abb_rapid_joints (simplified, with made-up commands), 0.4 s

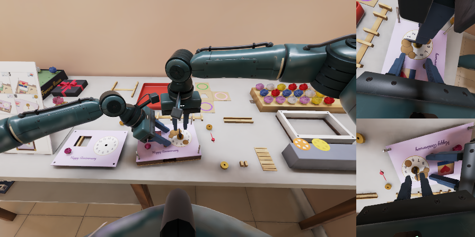R joints 99 14 -102 89 98 -81 67, 457 -7 90, 1 0 -100, -12 99 0, 21. L joints 67 44 -80 105 92 -52 -30, 451 42 44, 8 -65 -76, -99 -12 0, 49. Torso joints 326. Base. Head 0 44. Camera 110 0 458, 72 0 -69, 0 -100 0
T_ROB_R: MoveAbsJ [98.6,14.0,-101.6,89.0,98.0,-80.7,66.8], v10, fine, tool0;
T_ROB_R: g_MoveTo 21.3;
T_ROB_L: MoveAbsJ [67.2,43.5,-79.5,105.3,91.6,-52.0,-29.6], v10, fine, tool0;
T_ROB_L: g_MoveTo 49.5;
Set_torso [325.6];
Set_base [0.0,0.0,0.0];
Set_head [0.0,44.0];

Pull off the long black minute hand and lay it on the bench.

T_ROB_R: MoveAbsJ [95.9,13.8,-103.0,88.3,95.6,-78.7,66.6], v80, fine, tool0;
T_ROB_L: MoveAbsJ [66.7,42.9,-80.4,104.5,90.4,-51.8,-29.4], v30, fine, tool0;
T_ROB_L: g_MoveTo 49.3;
Set_base [-0.2,0.1,0.0];
